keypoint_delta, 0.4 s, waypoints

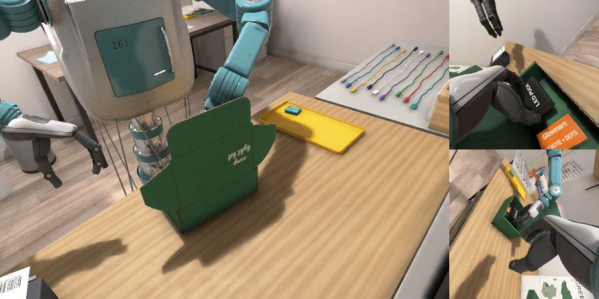R -318 357 434, 22 93 -28, 92 -11 37, 60, tips 15 9 125, 21 84 125, 4 84 125. L -108 457 514, 0 100 0, 82 0 57, 69, tips 16 -4 125, 21 -89 125, 5 -89 126. Base. Camera 537, -5 60 80, 100 8 0

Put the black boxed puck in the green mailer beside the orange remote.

R500500500495501498504500502t500501500i500500500m500500500 L500549500488501491512501508t500484500i500511500m500505500 B500500500
